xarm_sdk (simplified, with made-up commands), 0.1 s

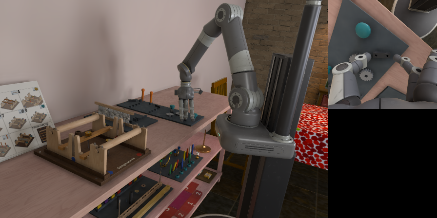R 301 -365 47, -9 -1 -100, -9 100 0, 62, tips 0 -44 176, 30 124 157, 0 41 178, -30 125 157. Base. Camera 374 1137 543, 4 -95 -30, -99 -7 9
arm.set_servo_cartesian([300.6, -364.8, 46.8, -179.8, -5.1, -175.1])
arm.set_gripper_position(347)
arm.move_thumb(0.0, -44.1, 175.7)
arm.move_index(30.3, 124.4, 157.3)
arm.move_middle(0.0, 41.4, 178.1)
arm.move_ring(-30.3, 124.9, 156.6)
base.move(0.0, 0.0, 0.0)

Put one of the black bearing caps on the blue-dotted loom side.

arm.set_servo_cartesian([300.7, -364.9, 32.7, -179.8, -5.1, -175.1])
arm.set_gripper_position(230)
arm.move_thumb(0.0, -32.1, 175.7)
arm.move_index(30.3, 123.6, 157.8)
arm.move_middle(0.0, 29.4, 178.1)
arm.move_ring(-30.3, 125.0, 156.5)
